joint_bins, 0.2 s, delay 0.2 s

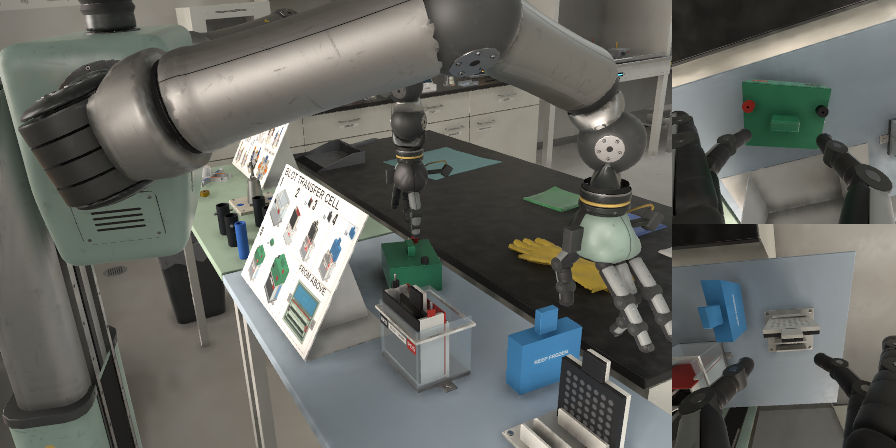R joints 109 16 -128 72 -64 28 -141, 643 -166 219, -1 0 -100, 28 -96 -1, 69, tips 0 -44 145, 23 102 129, 0 42 146, -23 102 129. L joints 106 53 -128 91 -64 9 -147, 540 396 141, 0 -2 -100, -7 -100 2, 74, tips 0 47 145, 23 -100 131, 0 -45 146, -23 -101 130. Torso joints 812. Base. Camera 232 -805 643, 10 92 -37, 99 -14 -7

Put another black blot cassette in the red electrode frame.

126 128 127 126 130 128 127 141 128 128 128 128 128 128 128 128 128 128 128 128 128 128 128 128 128 128 128 152 128 128 128 128 128 128 128 128 128 128 128 128 128 128 128 128
